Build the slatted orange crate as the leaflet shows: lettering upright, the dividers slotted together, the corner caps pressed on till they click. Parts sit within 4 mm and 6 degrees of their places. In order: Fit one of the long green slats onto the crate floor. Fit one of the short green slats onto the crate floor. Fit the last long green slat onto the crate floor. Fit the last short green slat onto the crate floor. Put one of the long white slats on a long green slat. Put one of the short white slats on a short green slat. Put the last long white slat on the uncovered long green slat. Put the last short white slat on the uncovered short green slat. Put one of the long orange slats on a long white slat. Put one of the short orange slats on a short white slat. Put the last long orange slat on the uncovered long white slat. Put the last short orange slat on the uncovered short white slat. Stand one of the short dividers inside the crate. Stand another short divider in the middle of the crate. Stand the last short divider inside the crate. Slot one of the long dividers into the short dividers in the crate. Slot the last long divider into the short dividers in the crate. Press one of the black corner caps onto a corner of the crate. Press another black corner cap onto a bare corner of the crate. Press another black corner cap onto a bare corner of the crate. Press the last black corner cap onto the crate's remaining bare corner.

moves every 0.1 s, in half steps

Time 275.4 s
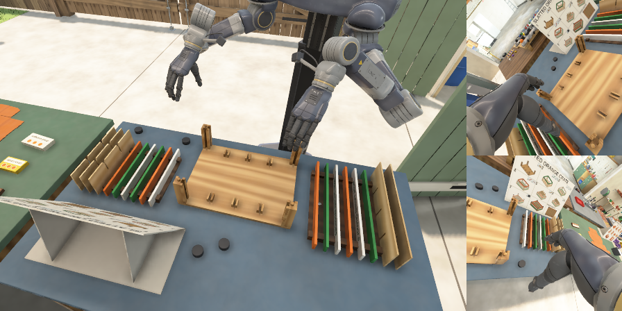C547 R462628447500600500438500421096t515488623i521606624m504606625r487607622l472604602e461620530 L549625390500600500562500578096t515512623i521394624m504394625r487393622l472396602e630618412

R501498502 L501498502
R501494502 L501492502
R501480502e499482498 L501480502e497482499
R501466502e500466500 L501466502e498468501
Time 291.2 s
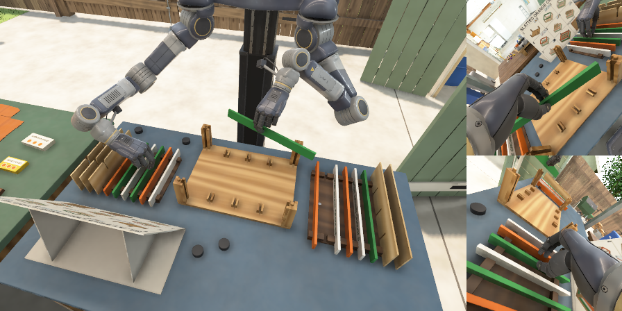C547 R426672399515599496596484477013t515533625i523561626m506561625r490540566l479539560e412632475 L526643416490599493555511583003t515462624i523444625m506445625r490457556l478458551e609641439

L445498541502464499500t501481493e392472386
L453498534500470500500e397460401
L461498530500476500500e419420403
L467500527502480499500e429366393
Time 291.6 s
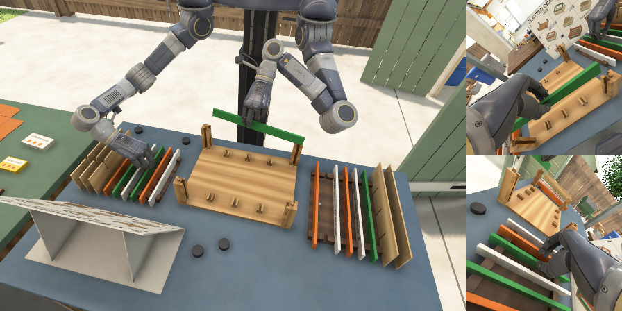C547 R425672399515599496596484477013t515533625i523561626m506561625r490540566l479539560e412632475 L515643424492599492533510594003t514462624i523444625m506445625r490457556l478458551e588631416

L473506521502480499500e433370418
L479518516501484502500e446428463
L486520512501490502500e468474487
Le489494497
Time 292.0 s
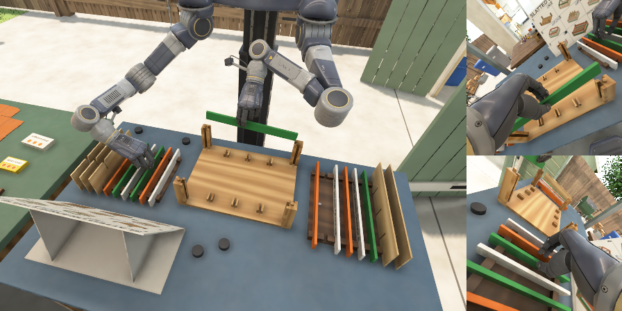C547 R425672399516599496596484477013t515533625i523561626m506561625r490540566l479539560e412632475 L510646427493599491524510597003t514462624i523444625m506445625r490457556l478458551e575613405

hold
hold
hold
hold
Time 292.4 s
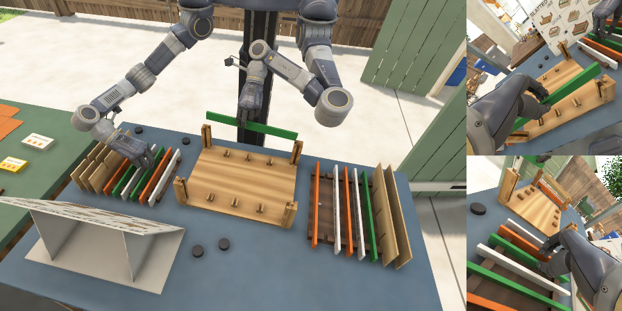C547 R425672399515599496596484477013t515533625i523561626m506561625r490540566l479539560e412632475 L511646427493599492524510597003t514462624i523444625m506445625r490457556l478458551e575613405

L501502502502500495500
L501506502503502489500e491488496
L501514502502502492500e495482496
L501520502502502495500e500482496
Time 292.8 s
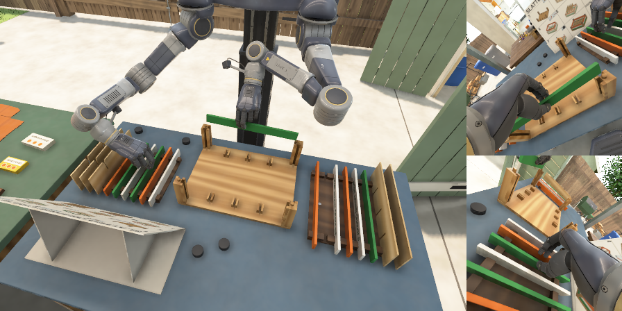C547 R425672399515599496596484477013t515533625i523561626m506561625r490540566l479539560e412632475 L510648427499600493525507597003t514462624i523444625m506445625r490457556l478458551e574611404

L502522504e503484496
L502520504e503486496
L503518501499500498500e501488497
L504516500e501486497
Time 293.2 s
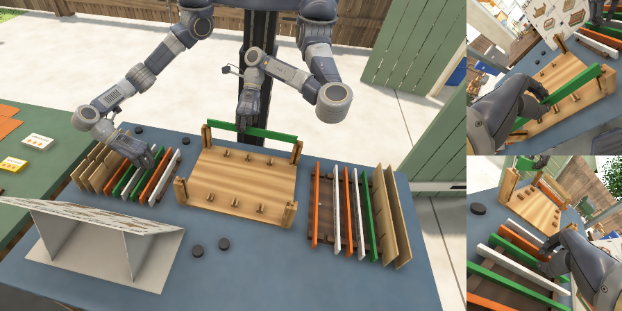C547 R425672399515599496596484477013t515533625i523561626m506561625r490540566l479539560e412632475 L511653427501600493526506596003t514462624i523444625m506445625r490457556l478458551e574608404

L503516501499500494500e489484497
L499516503498500492500e479484495
L499510503t500481493i499508497m499511494e487490498
hold
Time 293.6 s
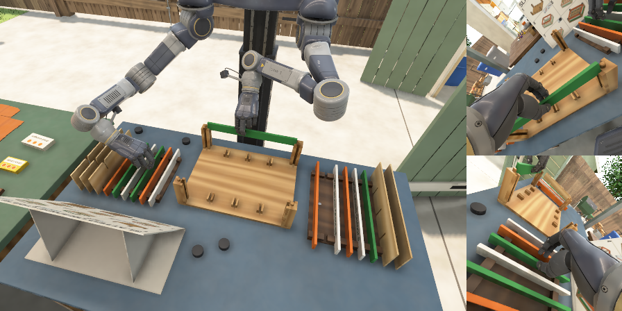C547 R425672399515599496596484477013t515533625i523561626m506561625r490540566l479539560e412632475 L511656427504600492526506596003t514462624i524444625m506445625r490457556l478458551e571605403

hold
hold
R502508504 L501524502e495482496
R502520504 L501550502499500498500e491488496
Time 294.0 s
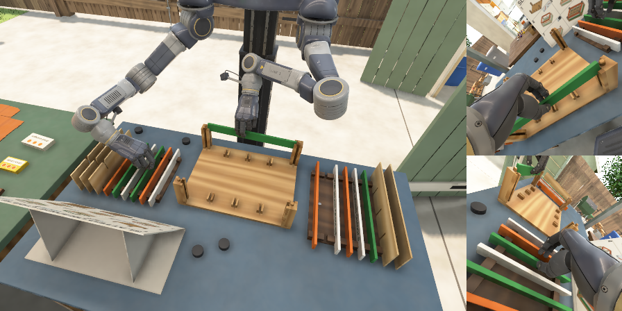C547 R426673399516599496596484477013t515533625i523561626m506561625r490540566l479539560e412633476 L511660427504600492526507596003t514462624i524444625m505445625r490457556l478458551e570603402

R502524504 L501558502e491504500
R503520501 L502560504
R503518501 L502560504
R503518501t500505500i500495500m500496500 L502556504
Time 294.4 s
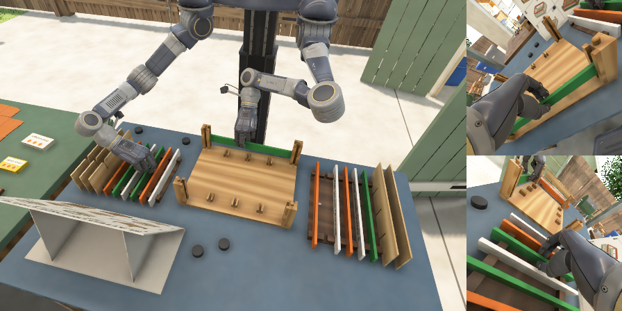C547 R426678399516599496596484477013t515533625i523561626m506561625r490540566l479539560e413634476 L511672427505600492526506596003t514462624i524444625m505445625r490457556l478458551e568607403

R504514503t500506500m500495500 L503546501e495518507
R502510504t500506500i500494500 L501534502t501486495i498506498m500508496e495510503
R501506502i500496500m500495500 L501516502t500495499i499502500m500503499
Rt501505498i500497499m500498499 Lt500501500i500499500m500499500
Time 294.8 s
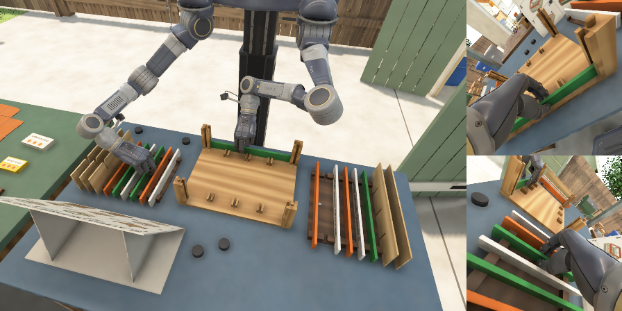C547 R426680399516599496596484477005t515536625i524556626m506557626r490540566l479539560e414635475 L510679427505600492526507596004t513463625i523444625m505444625r490457556l478458551e568610404

Rt501512495i499494497m500495497r500500498l500500498 Lt500502500i501498500m500498500
Rt502520492i498491496m500493496r500500497 Lt500503500i501497500m500497500
Rt502521492i498490496m500492496l501500497 Lt500504500i500496500m500496500
R501494502r500500497 L504494503t501505500i500496500m500495500r500502504l500502504
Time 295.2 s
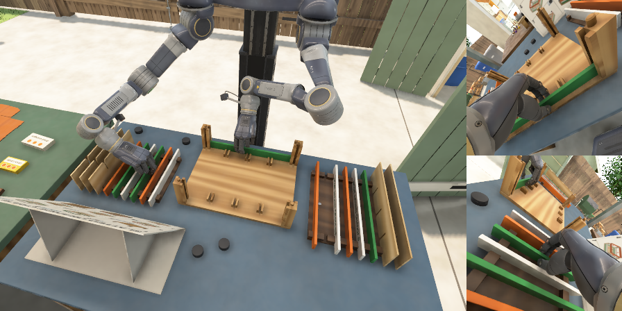C547 R426681399515599496596484477003t515538624i524556626m507556625r490540564l479539557e414635475 L511679427505600492526506596012t513467625i524440625m505440626r490457556l478458551e568610404

R501482502r500500497l501501497 L504464503503500501500r500501504l500501503
R503466501t502519493i497489496 L503430501505500502500t501502500i500498500m501498500r500502507l501502506e520466491
R504446503m499491496r500500497l500500498 L502408499507500505500m501499500r500500504l500500503e526456493
R505430502r500500497l500500498 L504398498507500505500t501498500m501500500r500501506l501501505e534454491
